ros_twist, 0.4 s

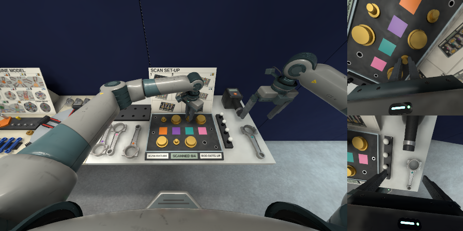R 505 -418 154, 0 0 -100, 0 -100 0, 128. L 593 -98 33, 0 0 -100, 77 64 0, 20. Base. Head 0 50. Camera 133 -3 603, 64 0 -77, 0 -100 0

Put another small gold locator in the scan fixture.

right_twist: {linear: {x: 0.000, y: 0.000, z: 0.000}, angular: {x: 0.00, y: 0.00, z: 0.00}}
right_gripper: {position: 0.128}
left_twist: {linear: {x: 0.000, y: 0.000, z: -0.012}, angular: {x: 0.00, y: 0.00, z: 0.00}}
left_gripper: {position: 0.000}
cmd_vel: {linear: {x: 0.000, y: 0.000}, angular: {z: 0.000}}
head: {pan: 0.00, tilt: 0.00}
